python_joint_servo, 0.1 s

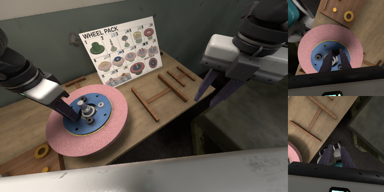R joints 146 53 -121 132 -56 83 100, 300 -210 221, 0 0 -100, -54 -84 0, 35. L joints 107 63 -95 133 -77 93 43, 325 235 149, 0 0 -100, 45 89 0, 27. Torso joints 381. Base. Head -5 54. Camera 143 -7 481, 58 -6 -81, -9 -100 0
right.servo_j([2.548, 0.932, -2.109, 2.302, -0.975, 1.452, 1.748])
right.gripper.move(0.035)
left.servo_j([1.863, 1.102, -1.650, 2.313, -1.349, 1.617, 0.743])
left.gripper.move(0.027)
torso.move(0.381)
base.move(0.000, 0.000, 0.000)
head.move(-0.095, 0.943)

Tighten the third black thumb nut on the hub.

right.servo_j([2.549, 0.930, -2.108, 2.301, -0.973, 1.452, 1.749])
left.servo_j([1.837, 1.108, -1.620, 2.317, -1.353, 1.631, 0.247])
left.gripper.move(0.020)
head.move(-0.096, 0.943)
